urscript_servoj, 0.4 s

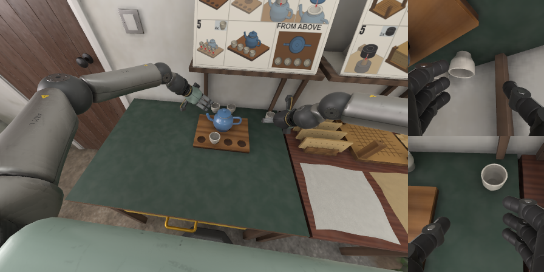R joints 105 52 -122 109 -39 -27 -140, 662 -254 878, 65 8 -75, 13 -99 0, 66, tips 0 -42 145, 23 41 146, 0 42 147, -23 41 146. L joints 88 30 -101 70 -37 3 0, 774 95 869, 48 -44 -76, 67 74 0, 66, tips 0 43 145, 23 -41 147, 0 -41 147, -23 -41 147. Torso joints 663. Base. Camera 131 9 1384, 62 8 -78, 13 -99 0
servoj([1.8362, 0.9133, -2.1223, 1.8995, -0.6737, -0.4656, -2.4389]) # right
rq_move(122) # right
set_thumb([0.000, -0.042, 0.145]) # right
set_index([0.023, 0.041, 0.146]) # right
set_middle([0.000, 0.042, 0.147]) # right
set_ring([-0.023, 0.041, 0.146]) # right
servoj([1.5391, 0.5256, -1.7646, 1.2286, -0.6456, 0.0504, 0.0073]) # left
rq_move(121) # left
set_thumb([0.000, 0.043, 0.145]) # left
set_index([0.023, -0.041, 0.147]) # left
set_middle([0.000, -0.041, 0.147]) # left
set_ring([-0.023, -0.041, 0.147]) # left
set_torso([0.663])
set_base([0.000, 0.000, 0.0000])

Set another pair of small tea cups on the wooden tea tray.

servoj([1.7935, 0.8907, -2.1211, 1.7470, -0.5925, -0.3820, -2.5433]) # right
rq_move(121) # right
set_thumb([0.000, -0.043, 0.145]) # right
set_middle([0.000, 0.041, 0.147]) # right
servoj([1.5211, 0.4620, -1.7591, 1.1811, -0.6401, 0.0338, 0.0154]) # left
